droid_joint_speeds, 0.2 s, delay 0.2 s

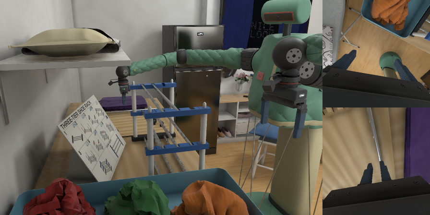R joints 86 63 -93 85 -91 83 -154, 828 -551 95, 0 0 -100, -6 -100 0, 21. L joints 14 111 -12 122 109 -82 34, 529 561 306, 0 0 -100, 13 -99 0, 110. Torso joints 618. Base. Camera 1060 1151 590, -27 -92 -30, -96 28 -1

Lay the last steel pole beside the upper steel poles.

[-0.01, 0.00, 0.00, -0.02, 0.00, -0.01, -0.02, 0.81, 0.00, 0.00, 0.00, 0.00, 0.00, 0.00, 0.00, 0.00, 0.000, 0.000, 0.000, 0.00]
